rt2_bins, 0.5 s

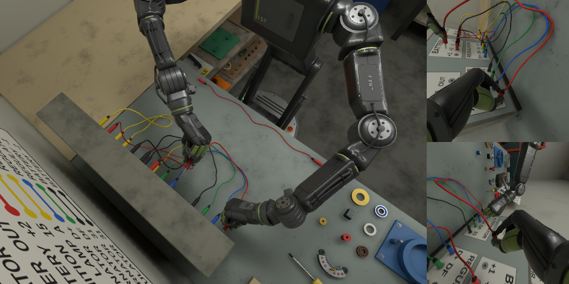R 622 84 227, 73 17 -66, -24 97 -1, 1, tips 15 36 125, 16 59 126, 7 45 65, -10 42 58, -21 41 52. L 678 272 83, 61 0 -79, -2 100 -1, 0, tips 15 -36 124, 16 -59 125, 7 -44 65, -10 -42 58, -22 -41 53. Base. Camera 732 302 922, -26 -27 -93, -64 77 -5

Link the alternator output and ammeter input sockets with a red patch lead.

0 128 128 128 128 128 128 255 128 128 128 128 128 128 128 128 128 128 128 128 128 128 128 131 129 129 128 128 126 255 128 127 128 128 129 128 128 128 128 128 128 128 128 128 128 128 128 128
